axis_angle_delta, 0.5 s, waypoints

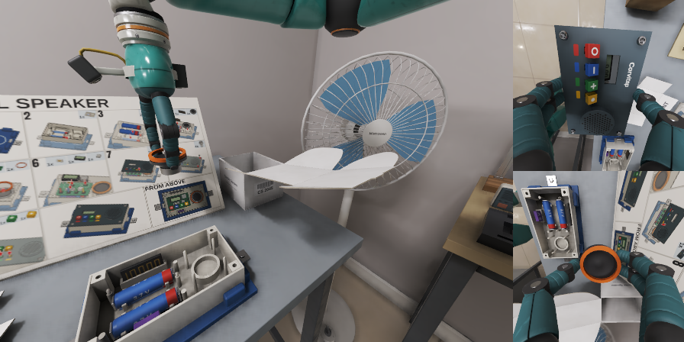R 471 -162 174, 0 1 -100, 98 -17 0, 49, tips 0 -34 146, 12 32 147, -12 32 146. L 335 269 134, 0 1 -100, 99 -17 0, 97, tips 0 58 145, 12 -56 147, -12 -56 147. Base. Head -46 22. Camera 173 -67 254, 64 -67 -37, -72 -69 0

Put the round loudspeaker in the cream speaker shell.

right position: 0.0 0.0 0.0; gripper: 3.4; thumb: 0.0 1.8 -0.4; index: 0.0 -1.2 -0.2; middle: 0.0 -1.4 -0.3
left position: 0.0 0.0 0.1; gripper: 8.2; thumb: 0.0 -4.7 -0.6; index: 0.0 3.4 -0.3; middle: 0.0 3.3 -0.3
base: -0.3 -0.3 -0.6
